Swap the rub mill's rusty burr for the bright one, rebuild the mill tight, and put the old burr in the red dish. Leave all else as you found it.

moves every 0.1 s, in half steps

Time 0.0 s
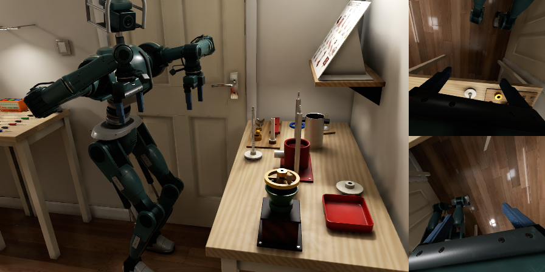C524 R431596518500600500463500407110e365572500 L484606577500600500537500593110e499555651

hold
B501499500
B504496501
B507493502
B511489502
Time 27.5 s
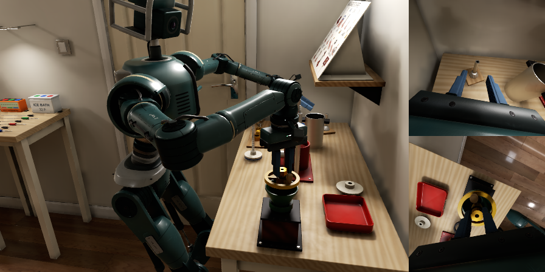C524 R544614435500600499406500466025e482570395 L626633624576553463456500410044e513576644

R501500504502386499500e501498502
R501500504502388499500
R500500503502388499500
R500500503500386500500
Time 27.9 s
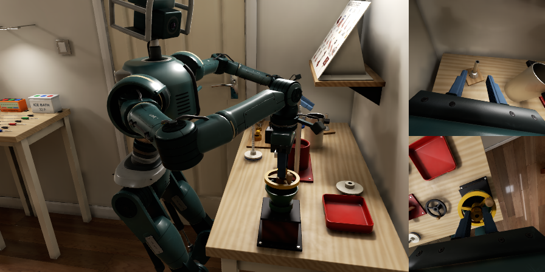C524 R544614435500600500473500404025e482570396 L626633624576553463456500410044e513576644

R500500503500394500500
R500500503502434499500
R500500503500476500500
hold
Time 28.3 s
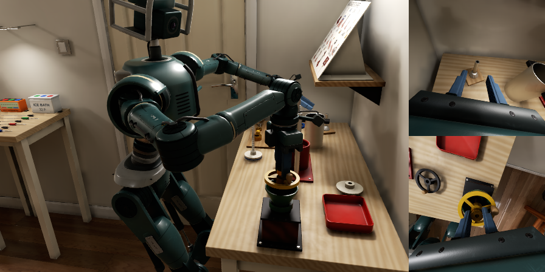C524 R544614436500600499523499403025e482571396 L626633624576553463456500410044e513576644

hold
R498500501501546502510e496494498
R498500501501594502506
R500500500500612500500
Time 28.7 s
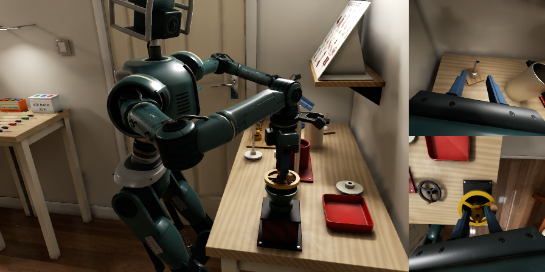C524 R544614436500600500490500401032e482570396 L625633624576553463456500410044e513576645

R500500500500612500500
R500500500500612500500
R500500500500614500500
R500500500500614500500e496492498
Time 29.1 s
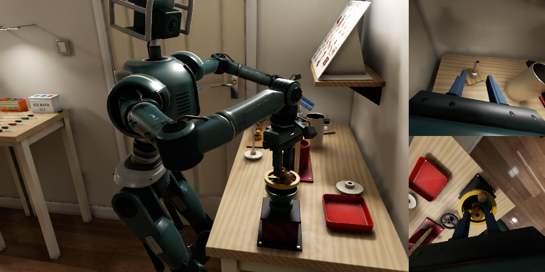C524 R544614436500600500419500441031e482571396 L625633624576553463456500410044e513576644

R500500500500612500500
R500500500501612502500
R500500500501612502500
R500500500500612500500
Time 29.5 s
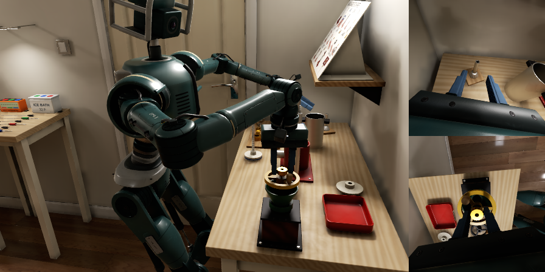C524 R544614436499600500402499521031e482570396 L626633624576553463456500410044e513576644

R500500500500612500500
R500500500500612500500
R500500500500612500500e501494502
R500500500500612500500
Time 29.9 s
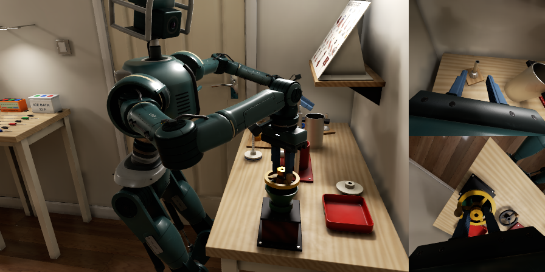C524 R544614436500600500450500586031e482569396 L626633624576553463456500410044e513576644

R500498500500612500500
R500500500501614502500
R500502500501612502500e501492502
R500500500500612500500
